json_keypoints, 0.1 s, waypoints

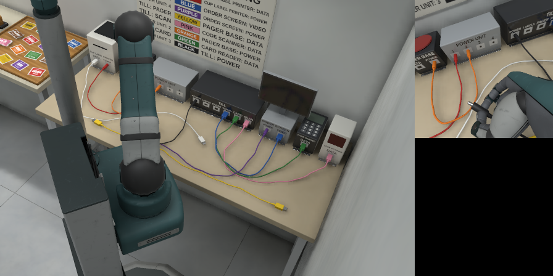R 173 484 920, -43 64 -63, 87 13 -47, 0, tips 19 35 106, 19 56 107, 6 45 63. Base. Camera -119 -630 2039, 33 59 -74, 90 -42 6
{"arm": {"points": [225.0, 407.0, 995.7, 164.4, 483.0, 924.6, 181.9, 485.6, 915.2], "thumb": [18.8, 35.5, 105.5], "index": [18.8, 55.5, 107.3], "middle": [6.3, 45.2, 62.7]}, "base": [0.0, 0.0, 0.000]}

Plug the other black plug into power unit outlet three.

{"arm": {"points": [262.0, 408.0, 984.1, 217.1, 503.3, 925.6, 232.3, 500.3, 912.7], "thumb": [21.4, 53.6, 95.4], "index": [22.8, 38.5, 95.4], "middle": [6.4, 44.8, 61.8]}}
